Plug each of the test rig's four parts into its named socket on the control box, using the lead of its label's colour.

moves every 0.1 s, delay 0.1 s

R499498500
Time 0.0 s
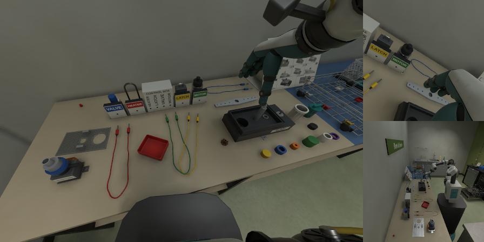C551 R547552319500600500493500600096t515488623i521606624m504606625r487607622l472604602e588485228 E496545

Rm500498500
Ri498500500m500481499r500489501l500498501
R498499499i496500500m500456485r500458494l502476507
Ri495500500m502444462r502436467l506446496
Ri496500500m502457456r503447447l507438468
Rm502480467r502475452l504460454
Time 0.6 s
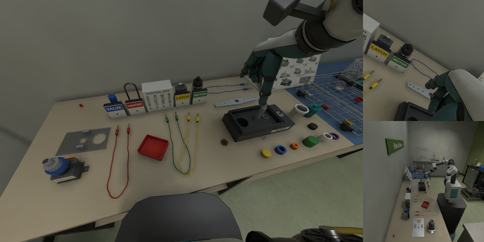C551 R547552319500600500493500600077t515488623i517605624m505554601r488552605l475565607e588485228 E496545

Rl502486464
Rm500498493r500500493l501500485
Rt500501501i500498501m500500495r500500497l501501493
R500496499t500512502i500484500
R501493498501502500500t500511501
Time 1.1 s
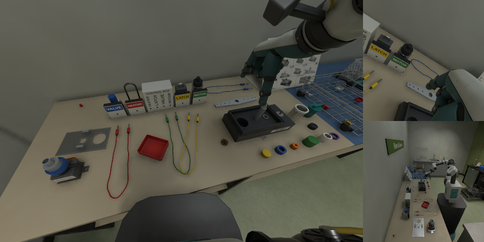C551 R547552319500600500493500600068t515490624i515601625m506543575r490540566l479539560e588485228 E496545

R505492494500505500500t500514501l500500499
R511493489499509498500i500489486
R518497484498513497500i501488483
R523502479497518496500t500501497i501490485
R523505477498520495500t500504494i501491494
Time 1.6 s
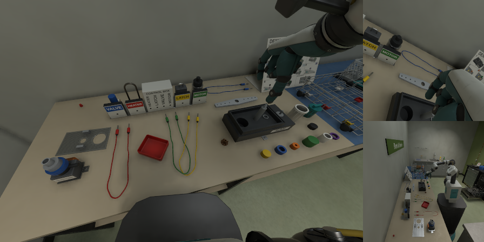C551 R554551313503600498512502599041t515504625i516577609m506544574r490540566l478539559e591487222 E496545

R519504479499519496500t501510486i501490499
R511502484499515497500t500511483i500495500
R504500488499511499500t500510487i500495500
R500499493500506499500t500509493i500498500
Rt501510498
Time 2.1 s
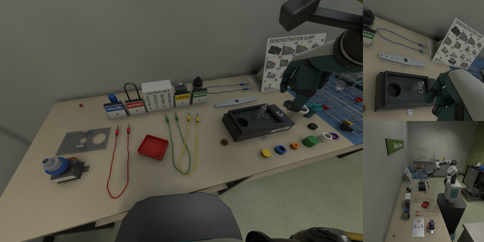C551 R560552305505600496535502594024t516517607i517569608m506544574r490540566l478539559e590488217 E496545

Rt501502499i501495499
Rt501508498i502488495m500500497r500500498l501500498
Rt501502500i500501500m500500501r500500501l501500500
Ri499504501m500500501r500500501
Rt500500501l500500501 B500500501
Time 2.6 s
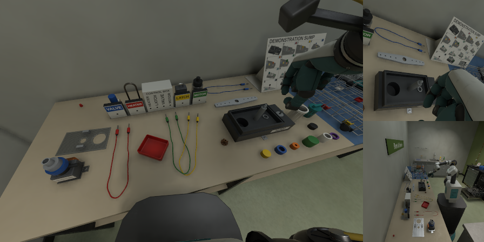C551 R560552305506600496535502593013t517526606i518565607m506543574r490540566l479539559e589488217 E496545

B498501508
B496502520
B493504534
B490506547
B487507558
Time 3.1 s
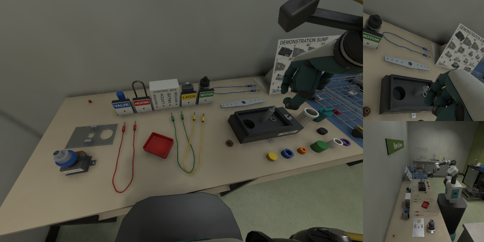C551 R560552305506600496535502594014t517527606i517568608m506543574r490540566l479539560e589487215 E496545

B485507567
B484508573
B483508578
B483508578
B483508576
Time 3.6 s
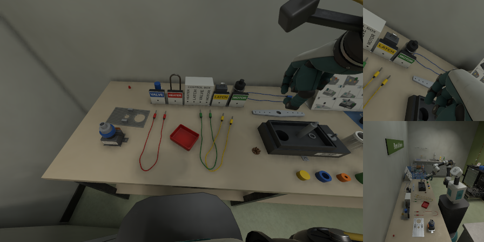C551 R560552305506600496535502594014t517527606i517568608m506543574r490540566l479539560e590488215 E496545

B484508572
B485507566
B488506555
B490505545
B493504533
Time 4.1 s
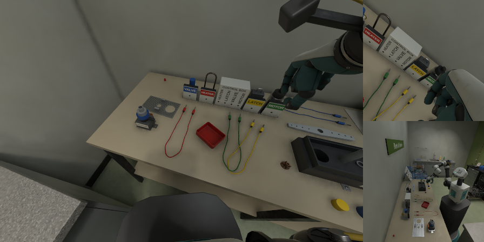C551 R561552305506600496535502594014t517527606i517568608m506543574r490540566l479539560e590488216 E496545

B496502519
B499501509
B499502511
B498505523
B495509538
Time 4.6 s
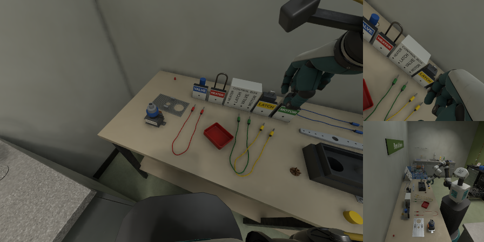C551 R560552305505600496535502594014t517527606i517568608m506543574r490540566l479539560e589488216 E496545

B494512551
B492514562
B492515570
B491517575
B491517578
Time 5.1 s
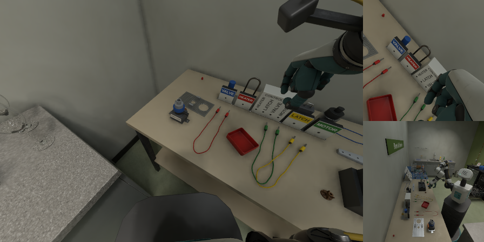C551 R560552305506600496535502594014t517527606i517568608m506543574r490540566l479539560e589487217 E496545

B490517576
B491516576
B492515569
B493513561
B494512551
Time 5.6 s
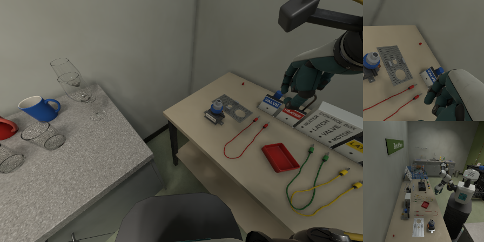C551 R561552305506600496535502594014t517527606i517568608m506543574r490540566l479539560e590488217 E496545

B495509539
B497506525
B499502512
hold
hold
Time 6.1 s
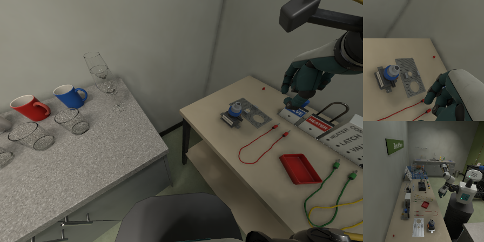C551 R561552305506600496535502594014t517527606i517568608m506543574r490540566l479539560e590488217 E496545

hold
hold
hold
hold
hold
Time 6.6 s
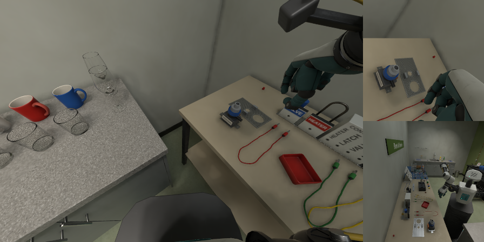C551 R560552305506600496535502594014t517527606i517568608m506543574r490540566l479539560e589488217 E496545

hold
E494499
E474495
E444490
E409483
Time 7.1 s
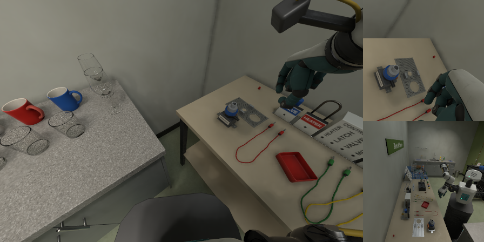C550 R554552310506600496528502596014t517527606i517568608m506543574r490540566l479539560e590488224 E491544

E379478
E359474
E352473
E358475
E378478
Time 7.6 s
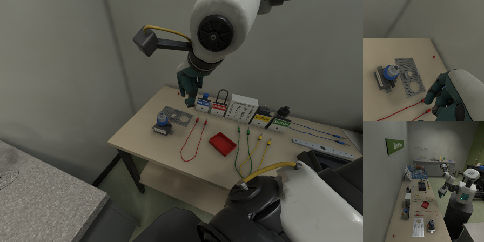C541 R491556326507600501460502592014t517527606i517568608m506543574r490540566l479539560e573491282 E451537

E409484
E445490
hold
hold
hold
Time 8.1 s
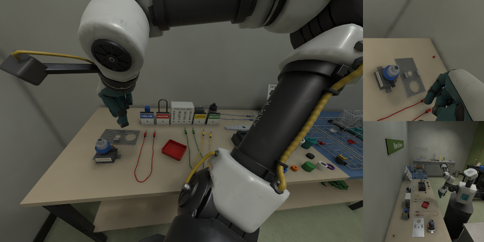C536 R462557318506600503434502575014t517527606i517568608m506543574r490540566l479539560e553493302 E433534

hold
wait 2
R500502501500503500500
R501506505500507500500
R501512512500513499500
R502517517500518499500
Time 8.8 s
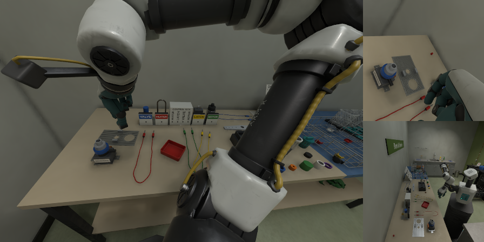C536 R462560321507600502441502581014t517527606i517568608m506543574r490540566l479539560e550493304 E433534

R502522522501523499500
R503524524502526500500
R503524525503528500500
R504523523503528500500
R503519519503524501500
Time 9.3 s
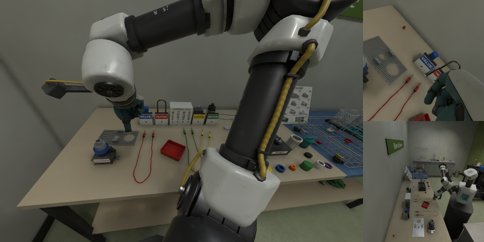C536 R464573333508600501483500598014t517527606i517568608m506543574r490540566l479539560e537491310 E433534

R502510510502513501500
hold
hold
R500497497501500500500
R500498498
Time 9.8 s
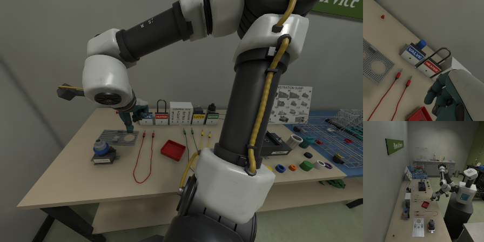C536 R464576336507600503494498600014t517527606i517568608m506543574r490540566l479539560e533490312 E433534

hold
hold
R500495499500501500500
R501493500501503501500
R502494504502508502500
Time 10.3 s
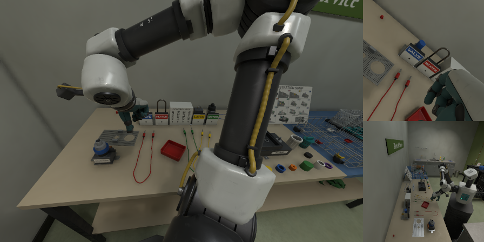C536 R464575336507600503495498600014t517527606i517568608m506543574r490540566l479539560e533490311 E433534

R504500509503513503500
R504511516504519504500
R505521521505523504500
R505527525506525504500
R505530527506525504500
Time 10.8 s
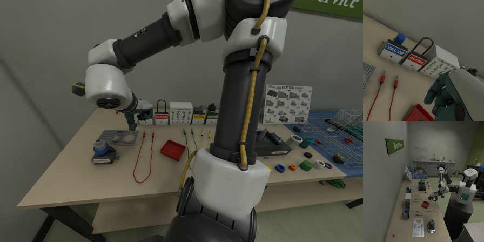C536 R466580344502600508526492596014t517527606i517568608m506543574r490540566l479539560e528492316 E433534

R505532527506526506500
R506532527505526507500
R506532527505525508500
R505532527506525509500
R504531527506524510500
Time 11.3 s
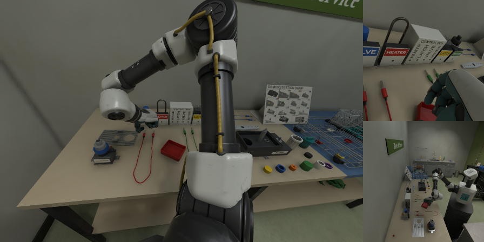C536 R469599361495598519570490571014t517527606i517568608m506543574r490540566l479539560e515506332 E433534

R503530527506524510500
R504528525505521510500
R504524522505518509500
R504516515504513507500
R502509509503508505500
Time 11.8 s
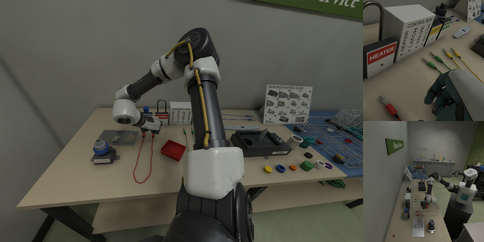C536 R471613373488595529590498543014t517527606i517568608m506543574r490540566l479539560e511516339 E433534

R501503503
R501500500500501501500
hold
hold
hold
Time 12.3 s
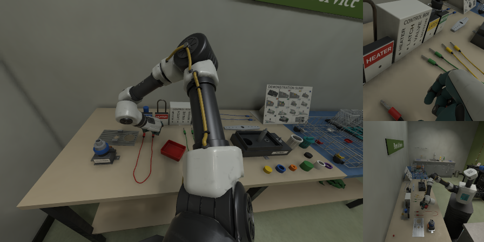C536 R471615375487594531592500539014t517527606i517568608m506543574r490540566l479539560e511519340 E433534

hold
R500497498
R500496497
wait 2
R500498499
hold
R500500500
R500504503500502500500
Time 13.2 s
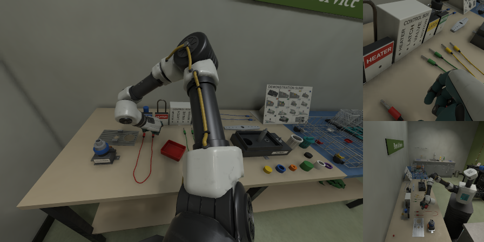C536 R471614375487594531592500539014t517527606i517568608m506543574r490540566l479539560e511518340 E433534

R500511507501504500500
R499520513501506500500
R499526517500507500500
R499527518500507500500
R499525515501506500500
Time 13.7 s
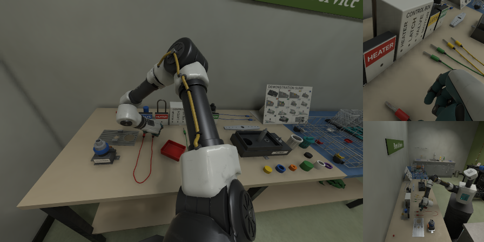C536 R470624381490594532595500530014t517527606i517568608m506543574r490540566l479539560e501524342 E433534

R500523510
R500518505
R500511502500500501500
R500505500
R500501500
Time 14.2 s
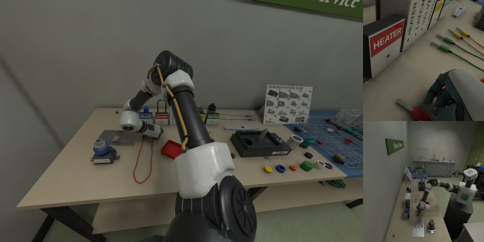C536 R470634386491594533596500526014t517527606i517568608m506543574r490540566l479539560e495529342 E433534

hold
hold
R501498498
R501499498
R501501498
R501503499
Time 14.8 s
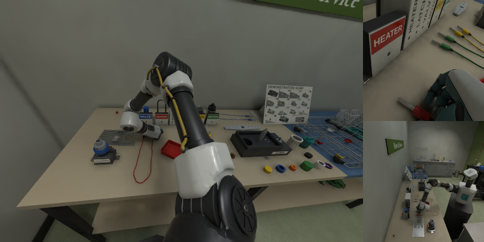C536 R470635386491594533596500526014t517527606i517568608m506543574r490540566l479539560e495530342 E433534

R501504499
R501504499
R500503498
R501498499
Rt500499501
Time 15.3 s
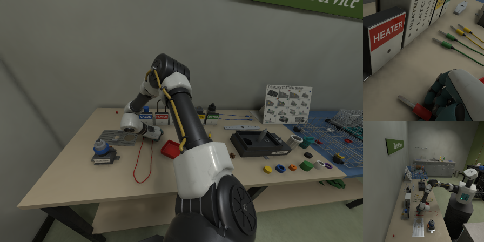C536 R470637386491594533596500527014t518527606i517568607m506543574r490540566l479539560e493531343 E433534

hold
R500498498
hold
hold
Rt500505500i501495500
R500497499
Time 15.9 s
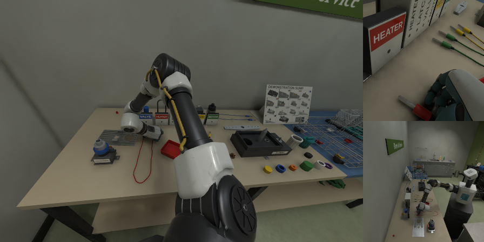C536 R470637386491594533596500526014t518527606i517567608m506543574r490540566l479539560e494531343 E433534

hold
Ri500495500
Rt500501500i500495500
Rt500497500i500495500
Rt500496500i501495500
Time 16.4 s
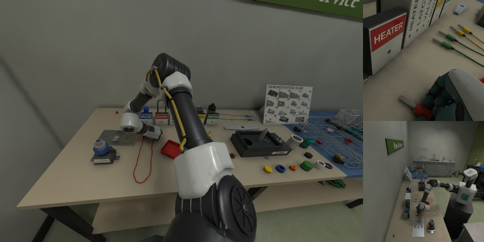C536 R470636386491594533596500526005t518532607i518560608m506543574r490540566l479539560e494531342 E433534

R501497498i501495500
R501492498500501499500i501495500
R501484499i500495500
R501471500501501498500t500505498i500496497r500500499
R501459501502501498500t501516493i502487491m500500497r500500497l500500498
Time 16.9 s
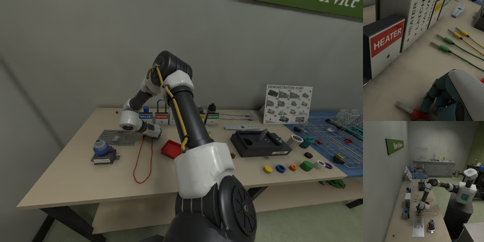C536 R470632386492594533597499526006t517528606i519553608m506543574r490540566l479539560e495529342 E433534

R501449503503502497500t500505500i500498500m500501500r501500500l501500500
R501442505503502496500t500503502m500500501r500500501
R501440505503502496500t500501502l500500501
R501439504503502497500t500503501
R501440501503502497500t500504500
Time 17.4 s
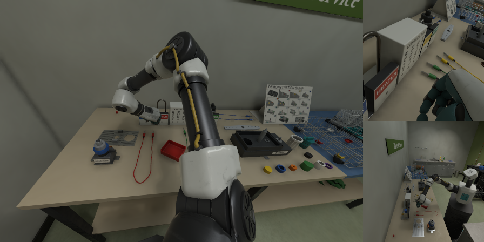C536 R471602389499592538597492522000t518537606i519551608m506543574r490540566l479539559e505516338 E433534

R502443499502502496500t500505500
R506455496501502496500t500505500
R512473494501503496500t501503498i501497498
R522497494500504495500t500502498m500500497r500500497l501500498
R529516496498504493500
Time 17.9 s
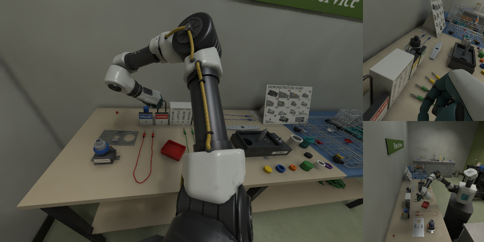C536 R476584388507592540597485517000t518540606i520551608m506543574r490540566l478539559e512511335 E433534

R533533499497504493500t500502499m500500497r500500497l501500497
R533542501497503494500i500498499m500500497r500501497
R532547502498503495500m500500497l500501498
R530547504498503496500
R527543504499502497500r500501499
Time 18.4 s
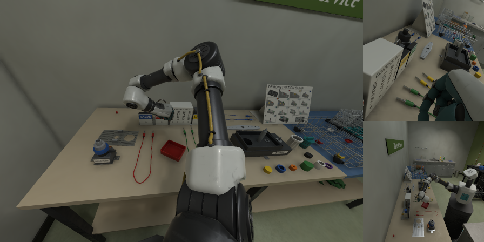C536 R493606389519592534596476513000t517540606i519551608m506543569r490541561l479540556e519526344 E433534

R524538504499501498500t500502499m500500499l500500499
R517527502
R511516500500501499500
R505506499t500501499
Ri500499499
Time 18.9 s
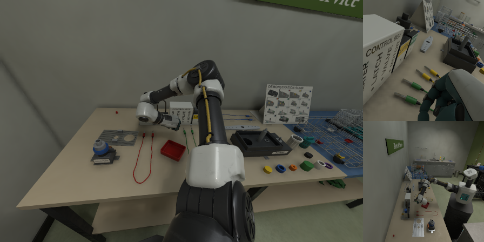C536 R500619390521592533596474512000t517539606i519551608m506543568r490541561l478540555e522534347 E433534

R501498499
hold
R501497499
R499494498499500500500t500498500i500503500m500500501r500500501l501500501
R495490496498499501500t500493501i499510501m500499503r500500502l500500502
